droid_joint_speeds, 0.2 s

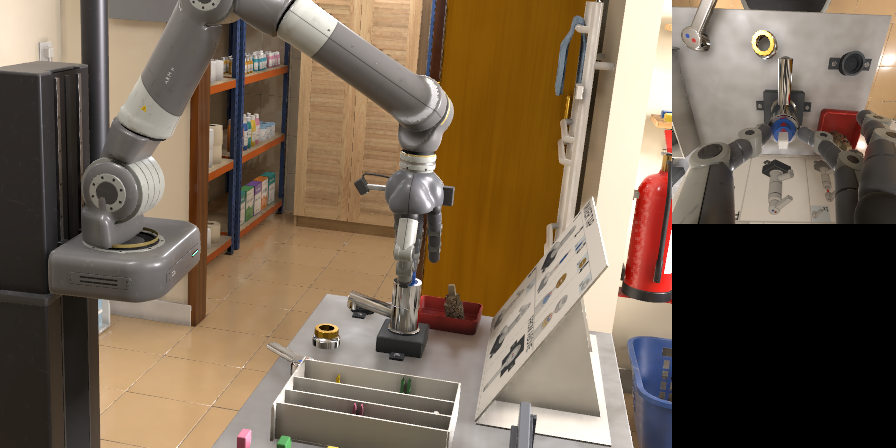R joints 5 20 0 100 -20 71 -108, 588 -43 142, 0 0 -100, 10 99 0, 35, tips 0 -29 176, 30 102 173, 0 29 178, -30 103 173. Torso joints 724. Camera 648 -1448 604, -13 95 -27, 99 15 6

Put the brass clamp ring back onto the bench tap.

[0.00, -0.07, 0.00, -0.08, -0.06, 0.18, -0.06, 0.77, 0.000, 0.000, 0.000, 0.000, 0.038, -0.023, 0.000, 0.000, 0.000, 0.000, 0.032, -0.023, 0.000]
